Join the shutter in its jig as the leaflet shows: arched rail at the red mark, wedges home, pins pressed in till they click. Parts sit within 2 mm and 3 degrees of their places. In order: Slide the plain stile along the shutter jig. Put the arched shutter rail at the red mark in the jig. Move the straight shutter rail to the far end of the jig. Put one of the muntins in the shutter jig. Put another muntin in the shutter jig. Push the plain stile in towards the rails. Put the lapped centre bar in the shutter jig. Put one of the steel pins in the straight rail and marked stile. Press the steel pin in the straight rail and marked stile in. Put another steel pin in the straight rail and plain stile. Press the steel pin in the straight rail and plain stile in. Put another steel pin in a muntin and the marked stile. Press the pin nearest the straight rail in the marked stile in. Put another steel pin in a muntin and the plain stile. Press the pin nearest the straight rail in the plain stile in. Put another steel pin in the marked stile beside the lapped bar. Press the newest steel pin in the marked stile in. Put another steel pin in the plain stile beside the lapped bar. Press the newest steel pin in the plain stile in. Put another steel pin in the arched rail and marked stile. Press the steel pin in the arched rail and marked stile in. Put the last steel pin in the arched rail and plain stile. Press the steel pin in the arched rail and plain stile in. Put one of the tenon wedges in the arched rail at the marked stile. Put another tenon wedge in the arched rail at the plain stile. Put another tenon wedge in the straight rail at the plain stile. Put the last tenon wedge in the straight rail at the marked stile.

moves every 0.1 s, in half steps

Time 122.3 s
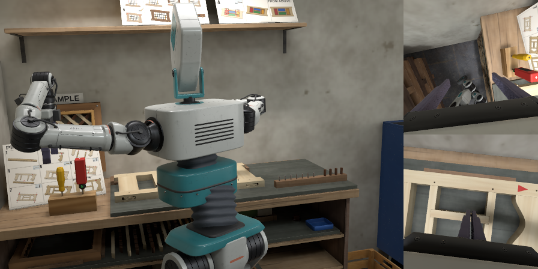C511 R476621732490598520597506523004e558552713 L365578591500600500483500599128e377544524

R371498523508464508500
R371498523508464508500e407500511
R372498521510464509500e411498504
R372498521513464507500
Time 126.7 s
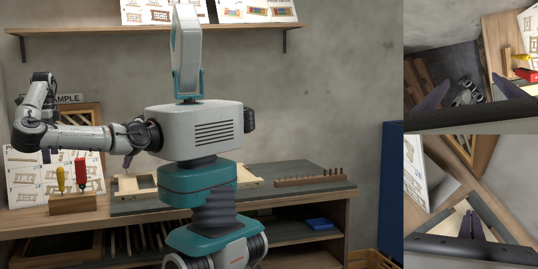C511 R397629743462589524553500585004e494562702 L365578591500600500483500599128e377544524

R498512500
R500510500
R500510500
R500512500
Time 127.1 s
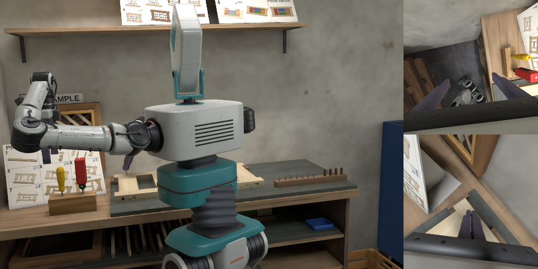C511 R397632743462589524553500585004e493564701 L365578591500600500483500599128e377544524

R500512500
R500510500
R500512500
R500512500
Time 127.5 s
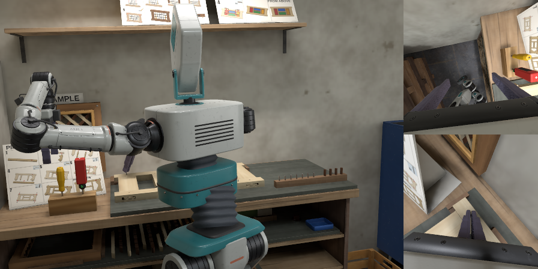C511 R397634743461589524553500585004e493565701 L365578591500600500483500599128e377544524

R500508500
hold
hold
hold
R500500502
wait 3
R500500502500500500513
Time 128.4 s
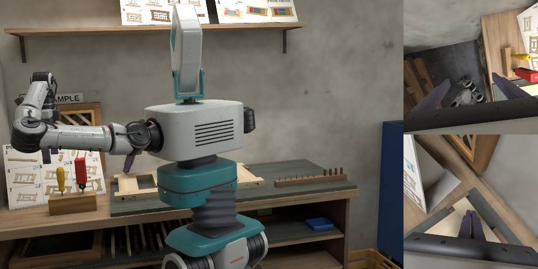C511 R397635743462589524553500585004e493565701 L365578591500600500483500598128e377544524

hold
hold
hold
hold
hold
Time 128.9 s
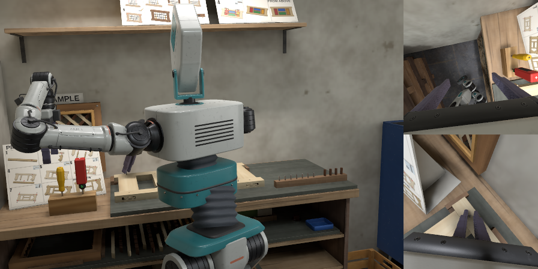C511 R397635743462589524553500585017e493565701 L365578591500600500483500599128e377544524

hold
R499494498
R500486500
R506484508
R512492517
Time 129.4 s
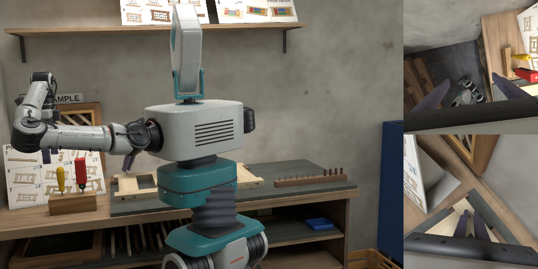C511 R397632743462589524553500585017e493564701 L365578591500600500483500599128e377544524

R510506517
R504522509
R501528502
R502534500
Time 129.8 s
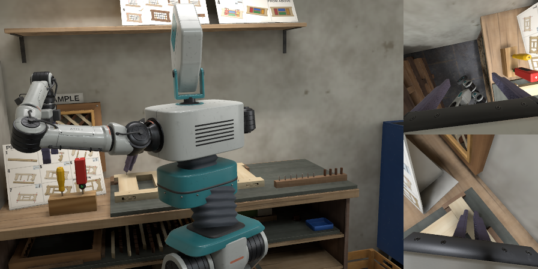C511 R399634746461589524553501585017e494565702 L365578590500600500483500599128e377544524

R502542500
R502544500
R502540500
hold
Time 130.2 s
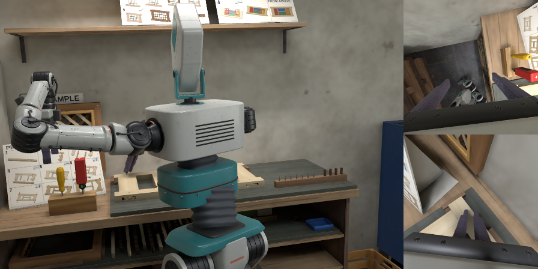C511 R399635746460588524553501585017e494567702 L365578590500600501483499599128e377544524

R502534500
R502528500
R502514500
R502502500
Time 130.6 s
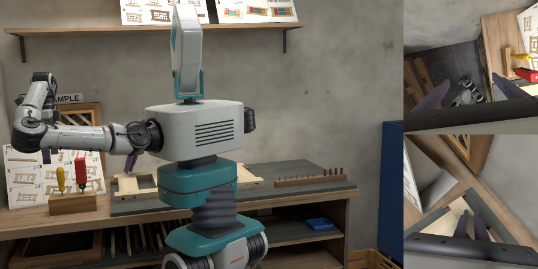C511 R399635746461589523553501585017e494566702 L365578591500600500483500598128e377544524

R502494500
R500488500
hold
hold
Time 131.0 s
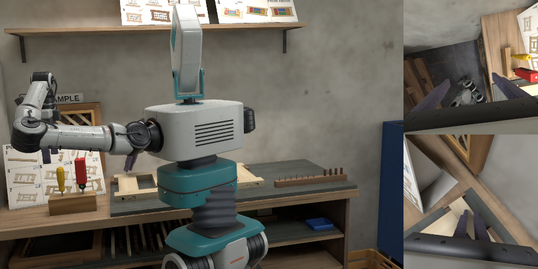C511 R399634746462589524553500585017e494565702 L365578591500600500483500599128e377544524

R500500500
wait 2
R506494499
R515486497500502500500
R537482492498504500500
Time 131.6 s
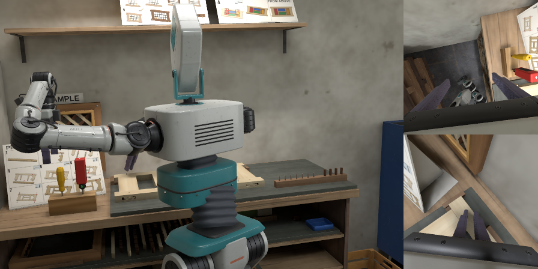C511 R400632745462589524554500584017e496564703 L365578591500600500483500599128e377544524

R563484486494506499500
R592490483492510498500
R612496477491512496500
R621500473489512495500
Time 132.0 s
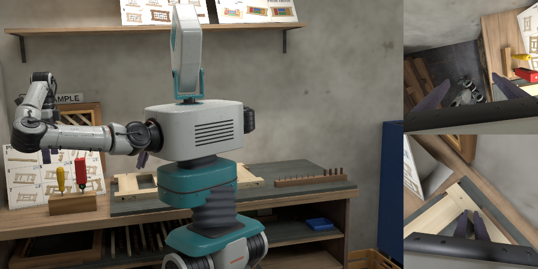C511 R419630741464591523559503580017e516560713 L365578591500600500483500599128e377544524

R625502474489512495500
R628502473489512493500
R626502472489512493500
R626504472489512493500
